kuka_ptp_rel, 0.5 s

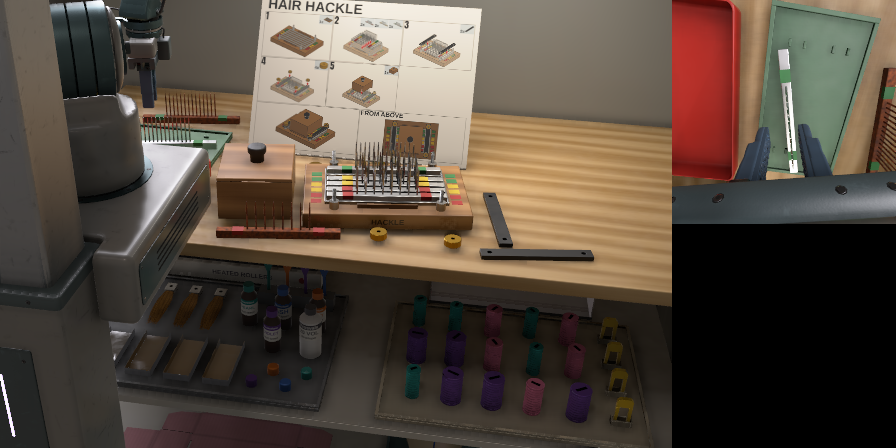R joints -28 49 -22 101 28 37 68, 569 109 114, -1 0 -100, 98 21 -1, 28. Torso joints 585. Base. Camera -883 -466 716, 86 13 -49, 16 -99 2

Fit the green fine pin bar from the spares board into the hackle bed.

PTP_REL {A1 3.51, A2 6.08, A3 2.45, A4 -2.59, A5 1.53, A6 -4.00, A7 -2.99}
